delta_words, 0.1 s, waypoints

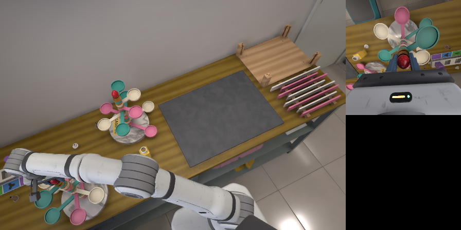R -480 889 222, 0 100 0, -95 0 -32, 30. Base. Camera 1193, -4 87 48, 100 5 0

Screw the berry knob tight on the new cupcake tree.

R right 0 cw 29 close 2 B500500500
